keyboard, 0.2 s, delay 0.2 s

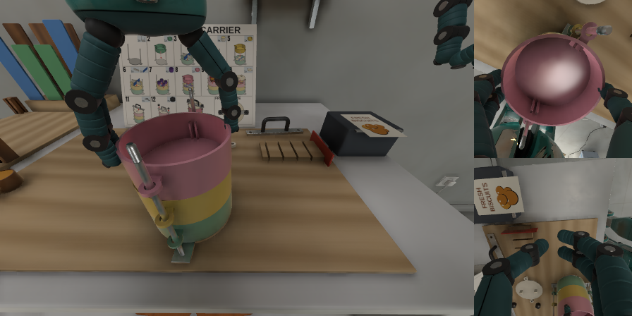R 249 10 209, 0 100 1, -2 1 -100, 10, tips 0 -14 146, 12 14 147, -12 13 147. L -66 84 159, 1 100 -1, 90 0 43, 113, tips 0 65 146, 12 -65 147, -12 -64 147. Base. Head 0 37. Camera 233, 0 60 80, 100 0 0

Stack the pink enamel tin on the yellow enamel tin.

R> x1 L> z13 thumb 0 5 0 index 0 -4 0 middle 0 -3 0
